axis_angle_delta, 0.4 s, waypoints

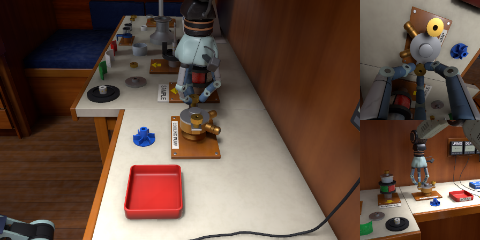R 600 16 93, 0 0 -100, -91 42 0, 23, tips 0 -20 146, 18 9 147, -16 11 147. Camera 436 -530 410, 19 80 -56, 98 -22 2

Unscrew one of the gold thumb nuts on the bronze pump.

position: 0.0 0.0 0.0; rotation: 0.00 0.00 -1.00 50.9; gripper: 2.9; thumb: 0.0 -0.2 0.0; index: 0.2 0.2 0.0; middle: -0.3 0.1 0.0
